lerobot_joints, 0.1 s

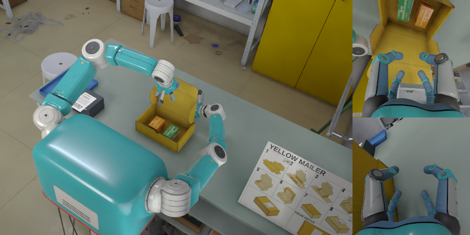R joints 70 16 -46 36 -62 59 -98, 633 17 853, 9 89 -44, 29 -45 -84, 70, tips 0 -41 123, 42 0 123, 0 42 123, -42 0 123. L joints 113 31 -72 92 -94 98 -124, 481 23 1070, 45 11 -89, -81 48 -35, 48, tips 0 31 123, 31 0 123, 0 -31 123, -30 0 123. Torso joints 365. Base. Camera -456 -499 2072, 61 30 -73, 53 -85 9
{"right_j1.pos": 70.1, "right_j2.pos": 16.1, "right_j3.pos": -45.6, "right_j4.pos": 35.6, "right_j5.pos": -62.0, "right_j6.pos": 59.4, "right_j7.pos": -98.4, "right_grip.pos": 55, "right_thumb_x.pos": 0.0, "right_thumb_y.pos": -41.5, "right_thumb_z.pos": 123.4, "right_index_x.pos": 41.7, "right_index_y.pos": 0.0, "right_index_z.pos": 123.2, "right_middle_x.pos": 0.0, "right_middle_y.pos": 41.5, "right_middle_z.pos": 123.4, "right_ring_x.pos": -41.7, "right_ring_y.pos": 0.0, "right_ring_z.pos": 123.2, "left_j1.pos": 113.2, "left_j2.pos": 31.5, "left_j3.pos": -72.3, "left_j4.pos": 92.5, "left_j5.pos": -94.3, "left_j6.pos": 97.8, "left_j7.pos": -123.7, "left_grip.pos": 38, "left_thumb_x.pos": 0.0, "left_thumb_y.pos": 30.7, "left_thumb_z.pos": 123.4, "left_index_x.pos": 30.5, "left_index_y.pos": 0.0, "left_index_z.pos": 123.3, "left_middle_x.pos": 0.0, "left_middle_y.pos": -30.7, "left_middle_z.pos": 123.1, "left_ring_x.pos": -30.4, "left_ring_y.pos": 0.0, "left_ring_z.pos": 123.0, "t1.pos": 365.4, "forward.pos": 0.0, "left.pos": 0.0, "turn_left.pos": 0.0}

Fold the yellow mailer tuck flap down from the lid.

{"right_j1.pos": 70.1, "right_j2.pos": 16.0, "right_j3.pos": -45.6, "right_j4.pos": 35.5, "right_j5.pos": -62.0, "right_j6.pos": 59.4, "right_j7.pos": -98.5, "right_grip.pos": 55, "right_thumb_x.pos": 0.0, "right_thumb_y.pos": -41.4, "right_thumb_z.pos": 123.2, "right_index_x.pos": 41.9, "right_index_y.pos": 0.0, "right_index_z.pos": 123.1, "right_middle_x.pos": 0.0, "right_middle_y.pos": 41.6, "right_middle_z.pos": 123.3, "right_ring_x.pos": -41.9, "right_ring_y.pos": 0.0, "right_ring_z.pos": 123.1, "left_j1.pos": 115.2, "left_j2.pos": 31.8, "left_j3.pos": -72.7, "left_j4.pos": 93.0, "left_j5.pos": -96.7, "left_j6.pos": 97.2, "left_j7.pos": -132.1, "left_grip.pos": 38, "left_thumb_x.pos": 0.0, "left_thumb_y.pos": 30.9, "left_thumb_z.pos": 123.4, "left_index_x.pos": 30.6, "left_index_y.pos": 0.0, "left_index_z.pos": 123.2, "left_middle_x.pos": 0.0, "left_middle_y.pos": -31.1, "left_middle_z.pos": 123.2, "left_ring_x.pos": -30.8, "left_ring_y.pos": 0.0, "left_ring_z.pos": 123.1, "t1.pos": 365.4, "forward.pos": -0.1, "left.pos": 0.0, "turn_left.pos": 0.0}
